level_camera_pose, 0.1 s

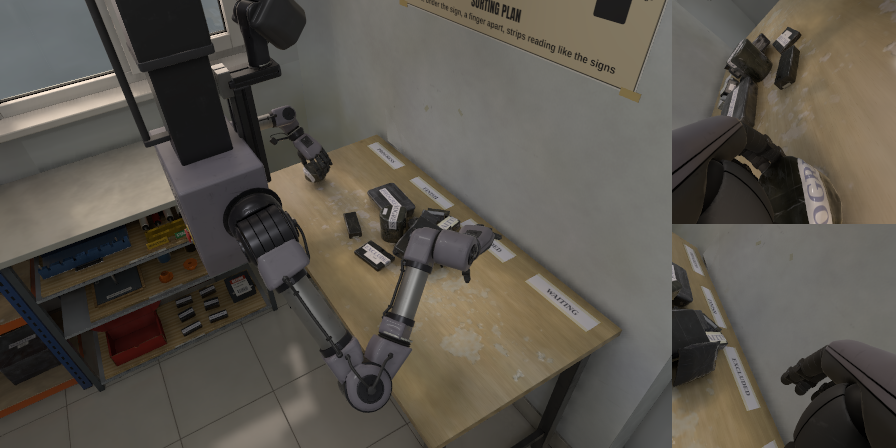R 258 851 811, 26 95 17, 37 -26 89, 96, tips 15 -12 123, 26 105 124, 5 106 125, -16 106 122, -40 102 103. L -176 1018 1475, 13 98 12, -68 1 73, 80, tips 15 -1 125, 25 -96 127, 5 -95 125, -15 -93 122, -38 -93 108. Base. Camera 1075, -6 66 75, 100 9 0
R565713453526595517537474589096t500500500i500500500m500500500r500500500l500500500 L456754619513598512432501573080t500500500i500500500m500500500r500500500l500500500 B500500500

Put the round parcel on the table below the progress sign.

L456759619513598512432500573065t501481500i499507502m500512500
